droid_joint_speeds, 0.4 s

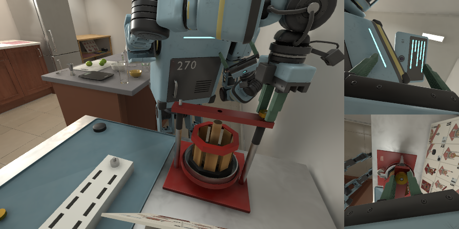R joints 118 8 -100 61 108 -92 -23, 550 -46 1148, 0 0 -100, 97 -26 0, 28. L joints -2 12 -10 140 -32 62 -137, 193 113 1234, -18 -58 79, 57 59 56, 110. Torso joints 502. Base. Camera 803 -381 1337, -81 30 -50, 33 94 3

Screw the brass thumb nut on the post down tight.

[0.11, -0.02, -0.19, 0.01, 0.18, 0.11, 2.00, 0.85, 0.00, 0.00, 0.00, 0.00, 0.00, 0.00, 0.00, 0.00, -0.001, 0.000, 0.000, 0.000]
